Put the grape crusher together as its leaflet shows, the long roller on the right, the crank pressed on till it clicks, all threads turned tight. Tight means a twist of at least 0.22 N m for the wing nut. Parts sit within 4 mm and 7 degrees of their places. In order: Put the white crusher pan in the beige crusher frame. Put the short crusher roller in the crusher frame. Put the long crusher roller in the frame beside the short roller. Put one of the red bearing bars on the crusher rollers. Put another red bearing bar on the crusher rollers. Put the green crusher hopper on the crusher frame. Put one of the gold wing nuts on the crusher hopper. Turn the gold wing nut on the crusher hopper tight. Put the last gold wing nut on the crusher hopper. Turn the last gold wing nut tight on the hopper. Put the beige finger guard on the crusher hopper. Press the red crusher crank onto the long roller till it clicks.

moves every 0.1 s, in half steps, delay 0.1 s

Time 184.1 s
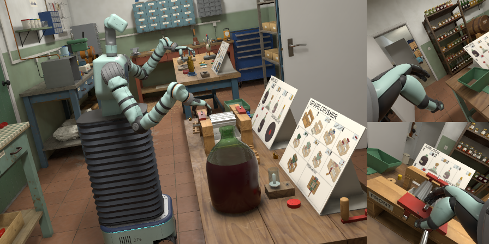C516 R507623707506594535600493501047t512509605i520568606m506569605e428626713 L502571884533586462407537503063t513499604i520423605m505424605e415591925

Rm499504501
Rm500496500
Rm501494500
hold
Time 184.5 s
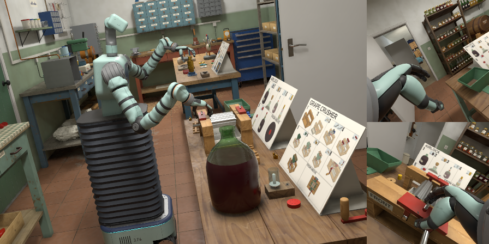C516 R508623707505594535600494501049t513510605i520568606m505574606e428626713 L502571884533586462407537503063t513499604i520423605m505424605e415591925

Rm500496500
R498496500
R498486500
R498472500m500497500
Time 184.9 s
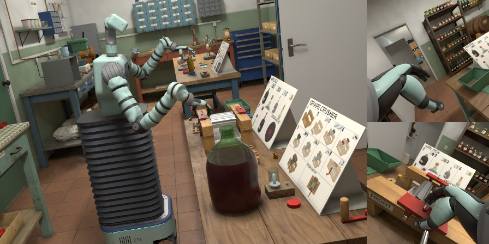C516 R508623707505594535600494501047t513510605i520568606m505570606e428626713 L502571884533586462407537503063t513499604i520423605m505424605e415591925

R496458499
R496450499m500500499e517482479
R498454498m500501500e518482482
R500466498m500501500
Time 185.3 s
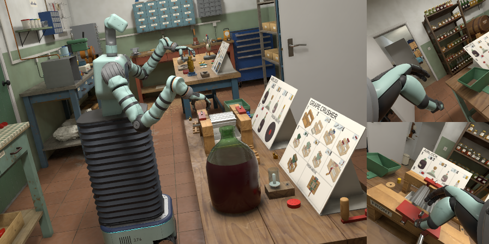C516 R507614707505594534600494501046t513510605i520568606m505568605e430623709 L502571884533586462407537503063t513499604i520423605m505424605e415591925

R498480500
hold
hold
hold
Re491496484
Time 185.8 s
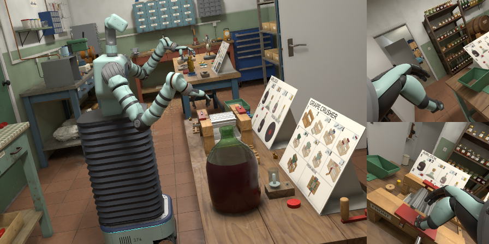C516 R507611707505594535600494501046t513510605i520568606m505568605e431621706 L502571884533586462407537503063t513499604i520423605m505424605e415591925

Re469482446
R498496500e456466421
Re455454416
Re459446419
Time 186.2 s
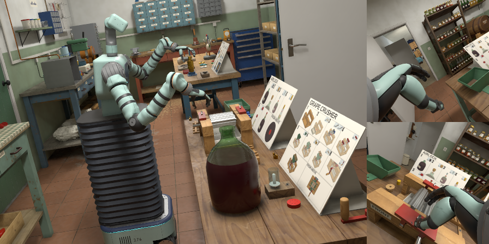C516 R508611707505594534600494501046t513510605i520568606m505568605e425617696 L502571884533586462407537503063t513499604i520423605m505424605e415591925

Re462438424
Re466428431
Re474428443
Re485454468
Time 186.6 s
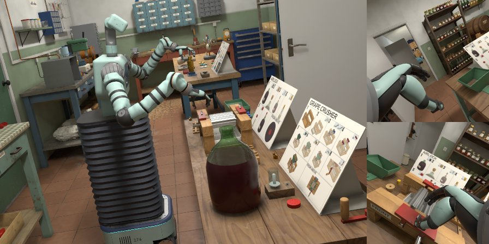C516 R507611707505594534600494501046t513510605i520568606m505568605e417603679 L502571884533586462407537503063t513499604i520423605m505424605e415591925

hold
hold
hold
hold
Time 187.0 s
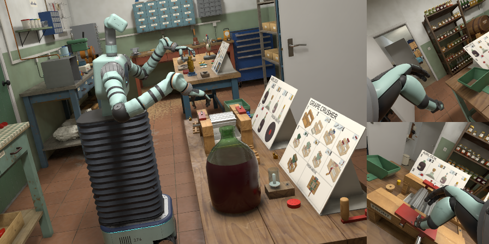C516 R507611707505594535600494501046t513510605i520568606m505568605e415597675 L502571884533586462407537503063t513499604i520423605m505424605e415591925

R503492515498500498500t500504500i500495500m500495500 L505506489t500493500i500505500m500505500
R511488533495500495500 L513516476t500488500i500511500m500511500
R519488553494500492500t500505500i500495500m500495500 L526530465498498500500t500487500i500512500m500512500
R525488573492500492500t500501500i500499500m500499500 L536544451t500496500i500502500m500502500
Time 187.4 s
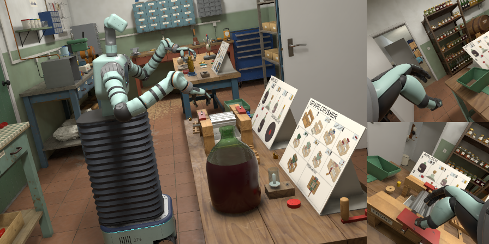C516 R509610712508594532600492502039t513512605i520564606m505564605e417597675 L504574880533586462407537503048t513491604i520430605m505431605e417592924

R530494587488500489500t500505499i500497499m500497499 L542548442498498502500t501485498i500506499m500506498e544538461
R532502593489500487500t500502500i500499500m500499500 L545552438498496502500t500498500i500504500m501503500
R532510593490500488500t500504499i500497499m500498499e560534554 L543554434t500493499m500505499
R531516591490500490500t499500500i500501500m500501500e557538564 L543554434500498500500t501483496i499511499m500511498
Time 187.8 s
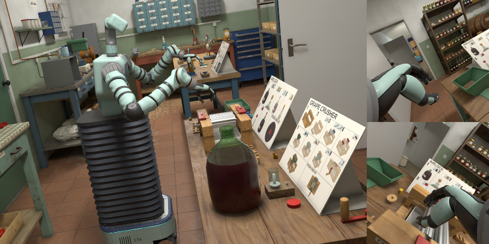C516 R517610731515596524599484502034t513516605i520562605m505562605e428600681 L514586867533586461407536500032t513481604i520437605m505437605e425600916

R531522591490500490500 L543554434498496500500t500499500i500501500m500501500
R533524589490502490500t500499500 L543554434t500506501i500498500m500498501
R535526590490502490500 L545554434498496500500
R538528588490500490500 L545554434
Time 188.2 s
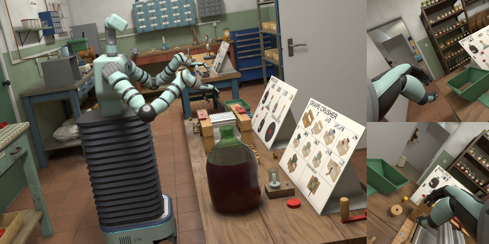C516 R526616750522596516597477503034t512516604i520563605m505563605e440608695 L525599852533586461406535498028t513479604i520439605m505439605e433608903

R540528587490500490500 L543554434498498500500
R540526585492500490500 L543554436498496500500
R542522585492500492500 L545554436
R545520584492500492500 L545554436500496500500
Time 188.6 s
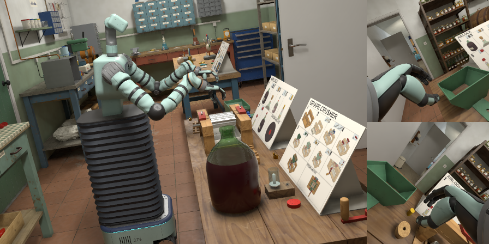C516 R536622770528596509596471505034t513516604i520563605m505563605e450611712 L535611838533585460406535496034t513484604i520437605m505438605e439613889

R546514580494500492500 L542552440498496500500
R543508571494500492500 L537546445
R533502553495500493500 L526534459
R522500531 L516520473500498500500
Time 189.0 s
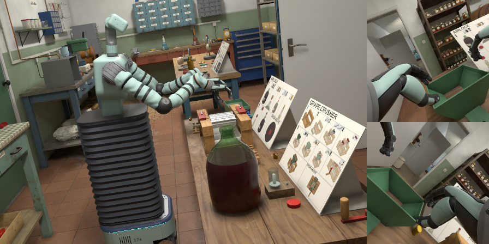C516 R546625786533594503594467507034t513516604i520563605m505563605e459609729 L544623825534585460406534494034t513484604i520437605m505438605e445615876

R509498514 L507508485
L501500494
hold
R498498500
